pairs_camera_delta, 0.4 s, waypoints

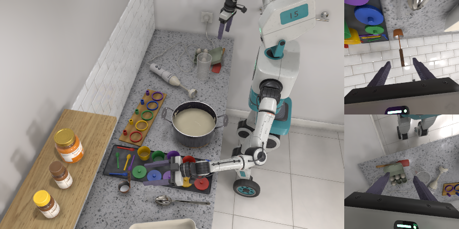R 317 -501 1862, -6 60 80, -58 63 -52, 85. L -116 276 1388, -97 15 19, -1 77 -64, 80. Base. Camera 2320, -1 -63 -77

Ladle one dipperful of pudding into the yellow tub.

L: position x=-97 y=+16 z=+19 rotation rx=+0.0 ry=+1.1 rz=+1.3 | base forward=+0 left=+0 turn_left=+0.0
